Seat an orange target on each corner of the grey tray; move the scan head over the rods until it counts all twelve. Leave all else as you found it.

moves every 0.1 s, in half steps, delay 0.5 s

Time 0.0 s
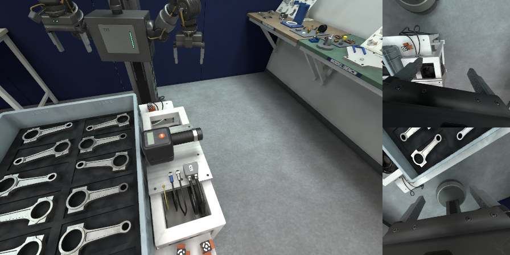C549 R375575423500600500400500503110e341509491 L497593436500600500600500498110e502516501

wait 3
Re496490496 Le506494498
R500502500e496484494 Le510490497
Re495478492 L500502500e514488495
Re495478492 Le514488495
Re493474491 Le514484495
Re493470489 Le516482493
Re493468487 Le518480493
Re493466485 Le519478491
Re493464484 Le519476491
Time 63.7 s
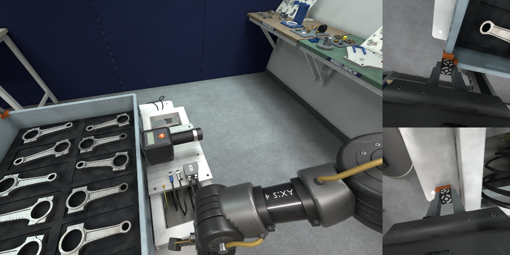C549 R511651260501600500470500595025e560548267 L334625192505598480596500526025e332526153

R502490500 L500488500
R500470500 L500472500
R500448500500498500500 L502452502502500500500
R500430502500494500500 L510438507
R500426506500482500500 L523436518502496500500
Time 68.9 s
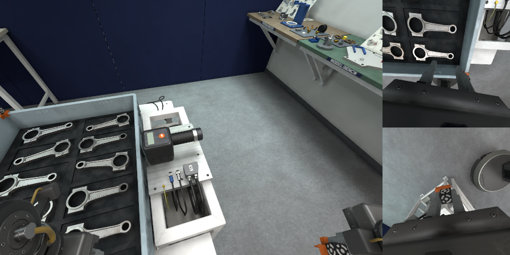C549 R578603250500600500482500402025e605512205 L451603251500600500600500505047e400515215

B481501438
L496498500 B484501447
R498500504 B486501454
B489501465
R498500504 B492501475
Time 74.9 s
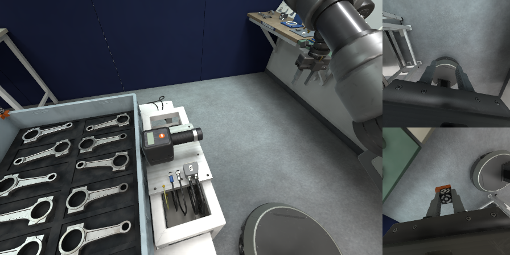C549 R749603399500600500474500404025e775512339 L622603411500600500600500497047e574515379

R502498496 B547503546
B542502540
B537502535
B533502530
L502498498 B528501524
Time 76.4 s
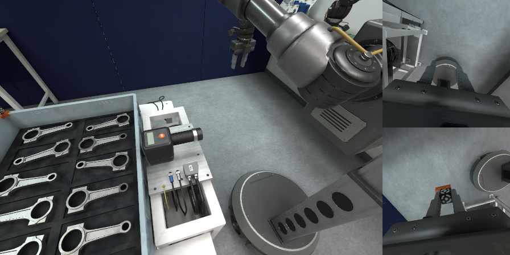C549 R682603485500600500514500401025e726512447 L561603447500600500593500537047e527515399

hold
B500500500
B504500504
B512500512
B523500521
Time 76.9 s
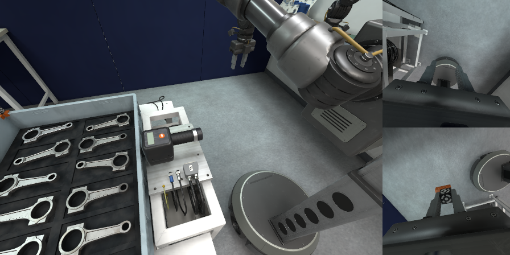C549 R682603485500600500515500401025e726512447 L561603446500600500593500538047e526515398

B534501527
R494502506 L494504504 B544501535
B552501544
R496502502 B558502551
L498500498 B565502560
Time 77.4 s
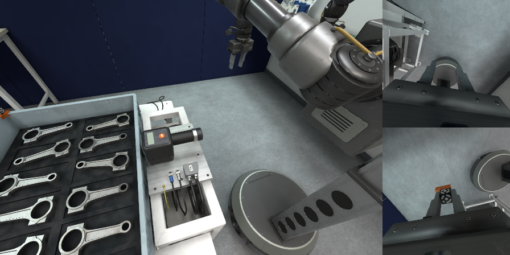C549 R676602489500600500518500402025e722512451 L556602445500600500591500541047e524515397

R494500500 B568503564
B569503567
B570503569
B569503568
R500498498 B566503567
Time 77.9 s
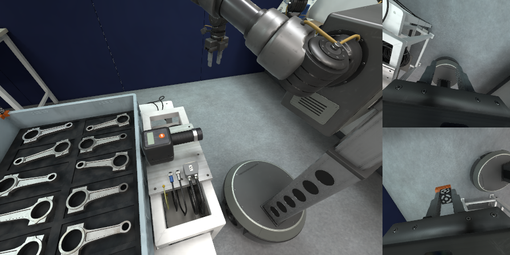C549 R636603516500600500535500406025e692512484 L526602453500600500583500556047e505515399

B561503562
B556502556
B547502548
B539501540
R506496498 B528501529
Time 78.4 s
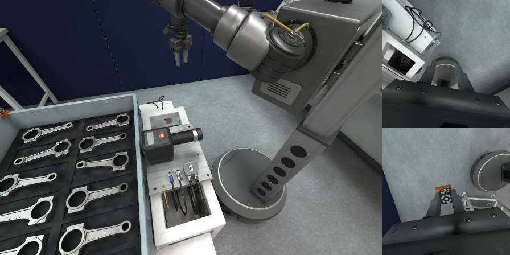C549 R575603542500600500556500417025e637512523 L483603454500600500567500574047e475515397

B517500517
L506496500 B507500509
R508496499 B501500508
B499500516
B499500526
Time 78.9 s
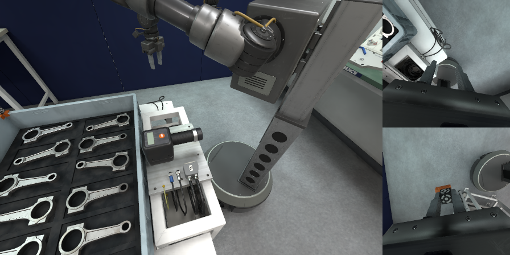C549 R528603550501600500570499428025e588512544 L453603448500600500553500585047e454515389

R494500498 B500500536
B500500544
B500500552
R500498498 L502498498 B499500559
L502498496 B499500567
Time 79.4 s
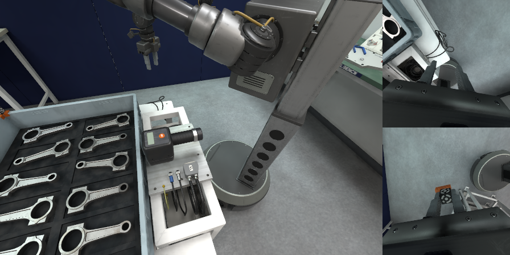C549 R520603549500600500573500431025e579512547 L449602444500600500549500587047e451515386

B499500572
B500500577
R498500498 B500500581
B500500583
B499500585
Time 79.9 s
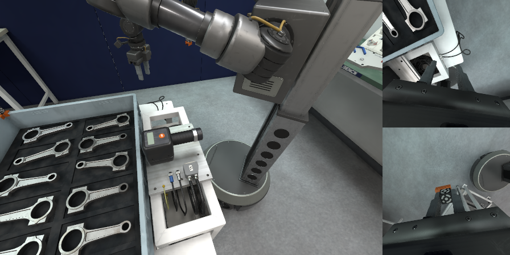C549 R494603535500600500584500445025e555512543 L443603418500600500533500594047e455515364

B499500585
B499500585
B500500584
L500500498 B500500579
B499500576
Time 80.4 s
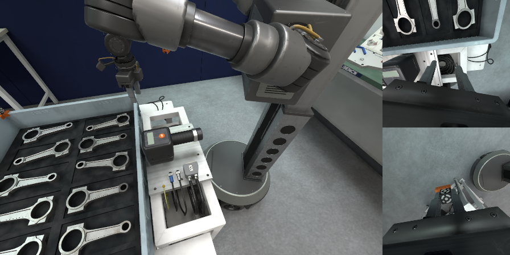C549 R459603503500600500596500471025e516512528 L444603376500600500505500600047e470515328

B499500571
L502498502 B499500565
B500500556
R500500504 B500500549
B500500540
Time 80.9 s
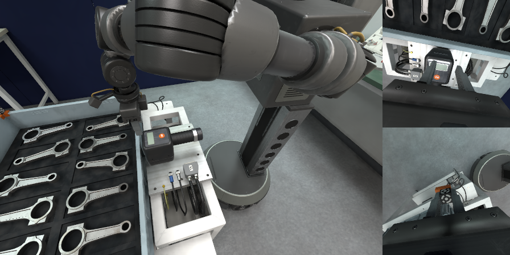C549 R434603460500600500600500501025e481512501 L457603335500600500476500597047e496515297

B499500531
R502500502 L500498502 B500500521
L500498504 B500500512
R500500504 L498500504
hold
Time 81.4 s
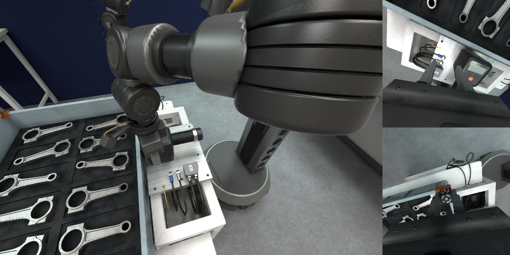C549 R425603427500600500598500522025e461512475 L473603309500600500456500590047e521515279

hold
hold
hold
hold
hold
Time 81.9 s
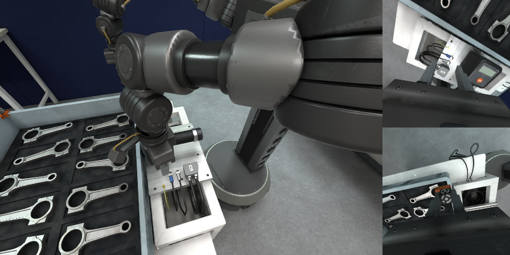C549 R423603418500600500596500527025e456512467 L478603303500600500451500587047e530515275

R502516504
R503532508
R505552508
R504560506
R502556504e488546505
R500540502e490542505
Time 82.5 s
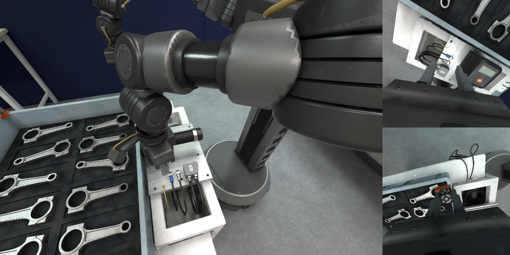C549 R424603419500600500596500527025e456512467 L478603304500600500451500587047e529515275

R500520500
hold
R502500500
hold
hold
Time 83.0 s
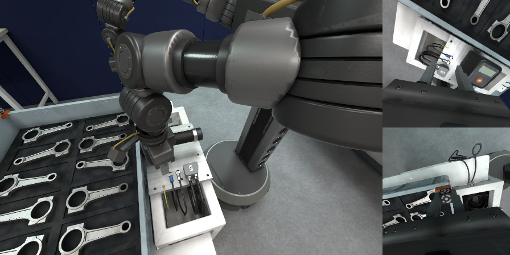C549 R424614420500600500596500527025e454519468 L478603304500600500451500587047e529515275

hold
R502508500
R504516500
R504526502
R502528502
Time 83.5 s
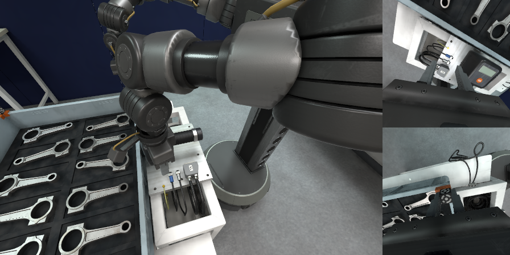C549 R424617420500600500596500527025e453523469 L478603304500600500451500587047e529515275

R502530502
R502526500
R502520500
R502512500
R502506500
hold
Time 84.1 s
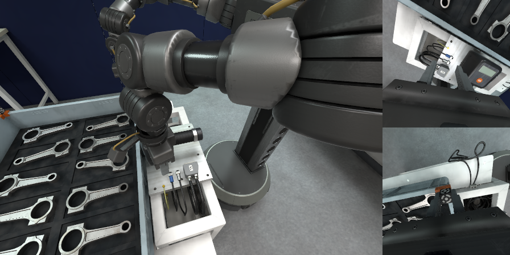C549 R425621420500600500596500527025e453525469 L478603304500600500451500587047e529515275

hold
R502502500500500500522
hold
hold
R500500500
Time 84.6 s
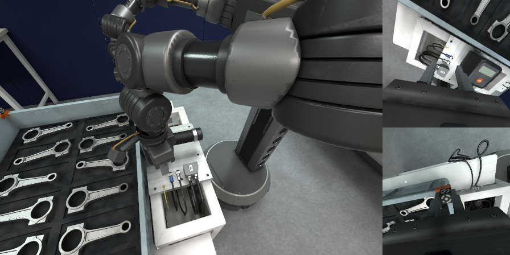C549 R425625420500600500596500527025e452528468 L478603304500600500451500587047e529515275

hold
hold
R500488500 L501500512500502500460
R500468500 L500500532500506500460
R504444506 L500502560500512500460
R507428520 L501504582500516500460
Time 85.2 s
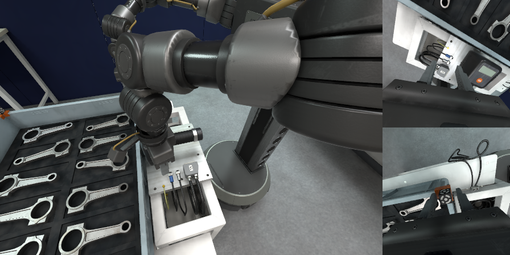C549 R425625421500600500596500527047e452528468 L478603304500600500451500587047e529515275

R515426545 L499504598500518500470
R523434570 L499504610500520500500
R530446590 L499504608500520500500
R532460598e542480589 L500502596500518500500
R530472588 L501502572500516500500
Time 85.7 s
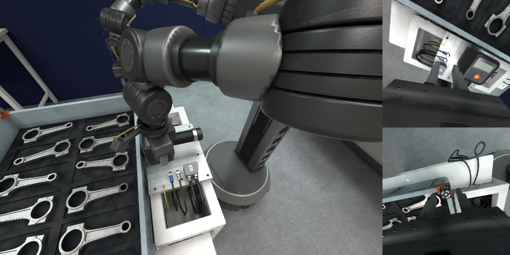C549 R425618421500600500596500527047e453525469 L478603311500600500456500590023e528515278

R524480564 L501502550500510500500
R514488537 L500502528500506500500
R505494514502502498500
hold
hold
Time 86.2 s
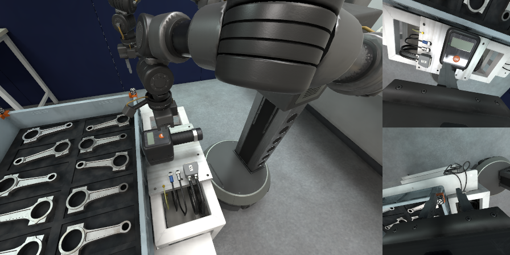C549 R431605440499600499596501527047e461517487 L478604335500600500470500595000e519515292

hold
hold
L494508498
R500500500 L486518495502502500500
L480528493
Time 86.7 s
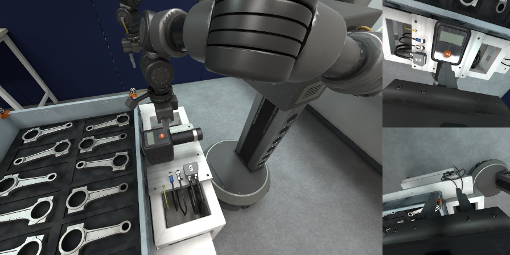C549 R433603446500600500597500526047e465517495 L478604340500600500474500596000e516515297

L480530493500504500500
L482530495
L488526495
L494522498
L498514498
L500510500
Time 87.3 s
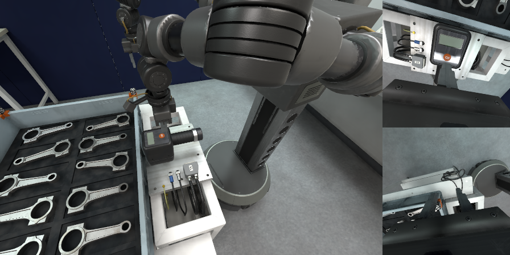C549 R434603446500600500597500526047e465517495 L475607339500600500474500597000e515518297

hold
L500502500
L500498500
L502492500
L506484500500500500540e506482496
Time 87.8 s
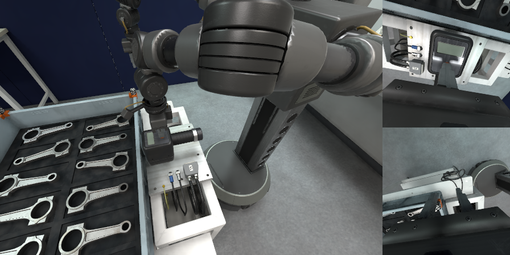C549 R433603446500600500597500526047e465517495 L473613338500600500476500597000e514522298

L520478503500500500540e508478495
L532478508500500500540e513478485
L543482511500500500540e513484481
L547486511500500500540
L542492509500502500530
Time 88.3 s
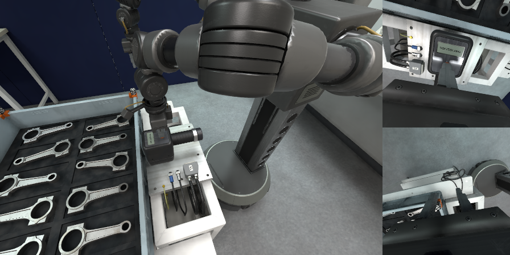C549 R433603446500600500597500526047e465517495 L473613338500600500476500597000e514522298

L530496508
L516500505
L506500502
hold
hold
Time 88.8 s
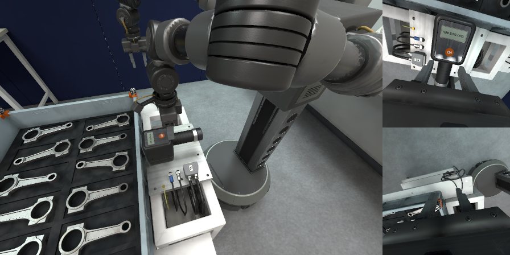C549 R434603446500600500597500526047e465517495 L481608340500600500476500597067e516517295

hold
L502514500500498500500
L502530502500496500500
L502546502
L502556502500498500500
L502566500500498500500
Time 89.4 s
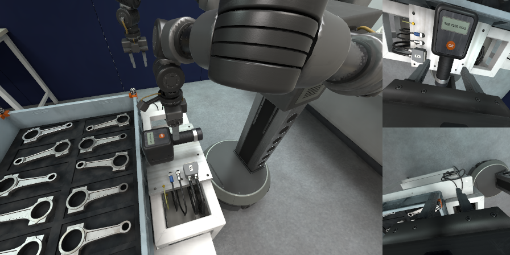C549 R433603446500600500597500526047e465517495 L484608341500600500476500597075e517517294

L502568500
L500562500
L500552500
L500538500
L500526500
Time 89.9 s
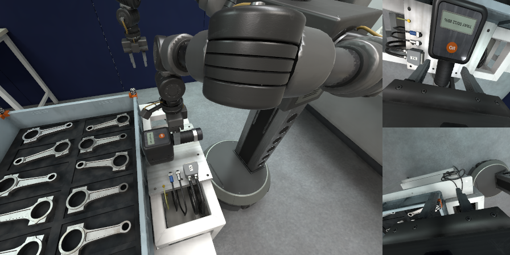C549 R433603446500600500597500526047e465517495 L485617342500600500474500597075e515522294

hold
L500504500
hold
L500500500500500500460
L502500500500500500460
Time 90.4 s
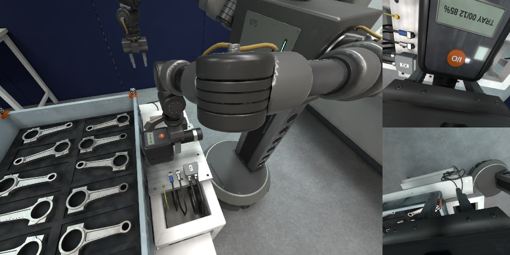C549 R433603446500600500597500526047e465517495 L485630342500600500474500597075e513533295

L502500500500500500460
L500500500500500500460
L500500500500500500460
L500500500500500500490
L500500500500500500490
L500500500500500500490
hold
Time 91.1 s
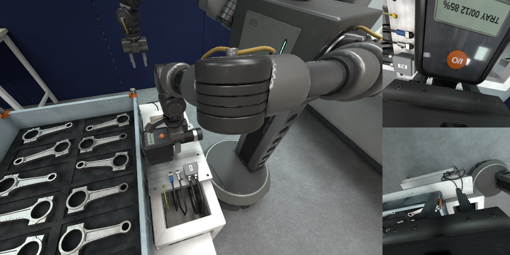C549 R433603446500600500597500526047e465517495 L485631342500600500474500597057e513534295

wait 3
L498476500500500504500
L498452498497500508500e508456497
L494418500497500514500
L498400500495500516500
L496386504495502520500
L494382506493506522500
L491390511492512524500
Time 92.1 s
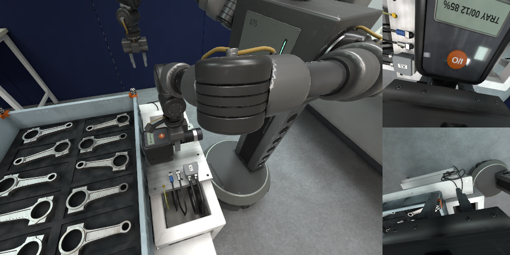C549 R433603446500600500597500526047e465517495 L485631342500600500474500597047e513534295

L489398517492518526500
L488408525490524529500e523428522
L488414529490526531500e522432526
L488416531490528531500e522436528
L488420531490528529500e524442524
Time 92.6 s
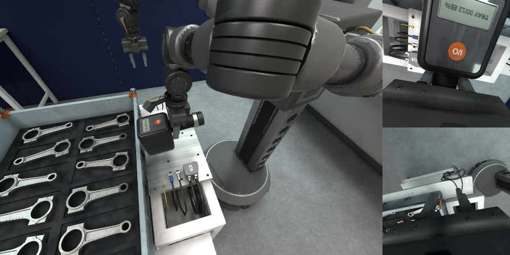C549 R433603446500600500597500526047e465517495 L484609342488599497475500597047e517517294

L486418531490528529500e524446524
L486420531490528529500e527448522
L480422531492526530500e525456518
L476434530494524526500e519468513
L460450527499518520500e508488507
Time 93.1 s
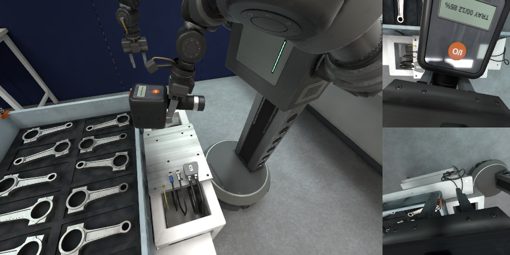C549 R433603446500600500597500526047e465517495 L481588348466594494493504600047e522500299

L444466526503514512500e496506502
L426486521508508505500e482526499
L414498520512504501500e474538498
L409506518514502499500e470544504
L409508518514500499500e469544510
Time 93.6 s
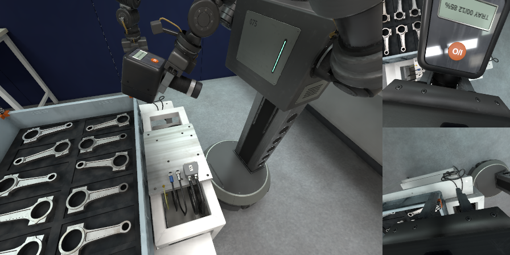C549 R433603446500600500597500526047e465517495 L476571355446584497514512598047e528490303

L409508518514500499500e469542516
L409508518514500499500e468542522
L409514514514500503500e470544522
L409520512513498509500e470548522
L413530506511496517500e471552518
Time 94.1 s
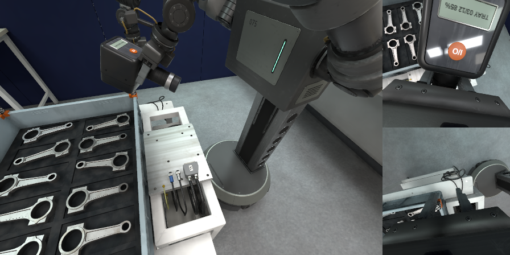C549 R433603446500600500597500526047e465517495 L459568361445583506522507597047e523496304

L416536500509494523500e473554512
L424542493504492528500e478556505
L431542483502492528500e482556497
L450534471498494524500e489542489
L467522454495496518500e497526478
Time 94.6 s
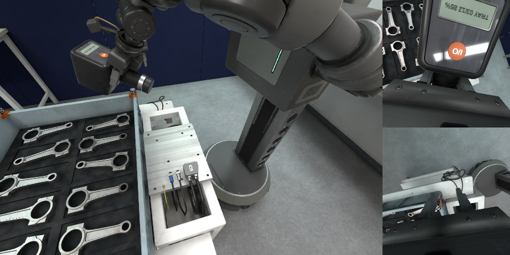C549 R433603446500600500597500526047e465517495 L436573365447583515522497597047e516506310

L490508433491496511500e509504462
L511498421488498505500
L524490411486498499500
L528488408484500497500
L526488406484500497500
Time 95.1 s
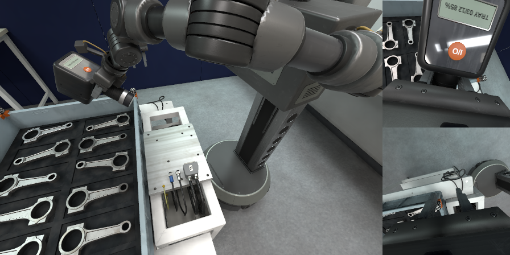C549 R433603446500600500597500526047e465517495 L418584362433573514518498598047e510519312

L526490406482500497500
L526488408482500497500
L528486408482500497500
L528486408484500497500e529478458
L528488408484498497500e529480460
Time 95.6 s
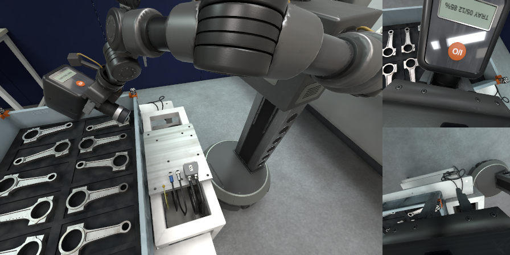C549 R433603446500600500597500526047e465517495 L420585344431573505516509598047e514517302

L526488406484498499500e529480462
L528488406484500499500e531480460
L528486408484500497500
L528486408484500497500
L528486408482500497500
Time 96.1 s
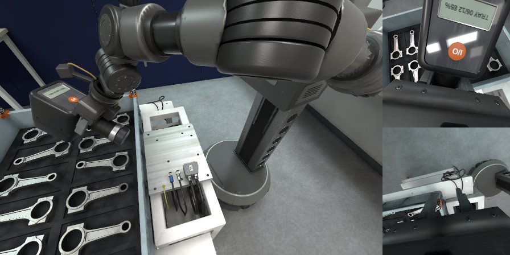C549 R433603446500600500597500526047e465517495 L426584321435576494518522596047e520512292

L528486408482500497500
L526486408484500497500
L526486408484498499500
L526486408484498499500e529508460
L528486410484500499500e527508462
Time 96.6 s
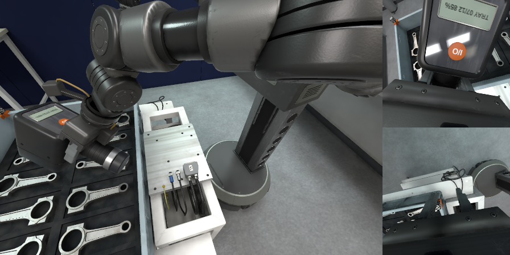C549 R433603446500600500597500526047e465517495 L432582299439577484519534592047e526508283

L525488420486500499500
L523488429486500499500
L515488451490500501500e516512475
L512488467494500502500e512516477
L507492486
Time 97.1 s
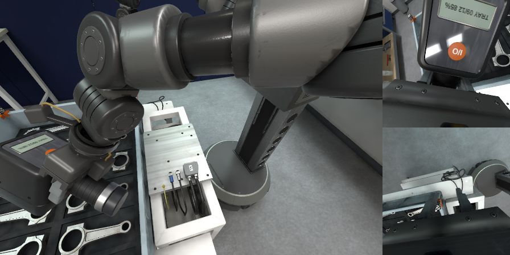C549 R433603446500600500597500526047e465517495 L438581276442577472521546586047e533507276

hold
hold
L502492504500500504500
hold
L502492502
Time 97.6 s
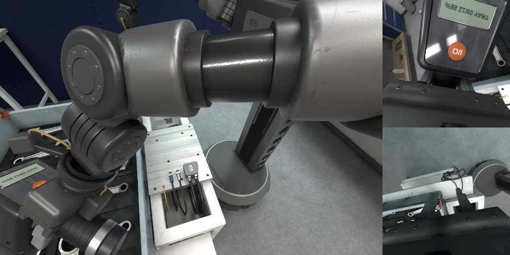C549 R433603446500600500597500526047e465517495 L442580260445576465523554581047e538509269

L507486509502498502500
L519474517504496498500
L532458532505496492500
L545446545505494486500
L553438554505492480500
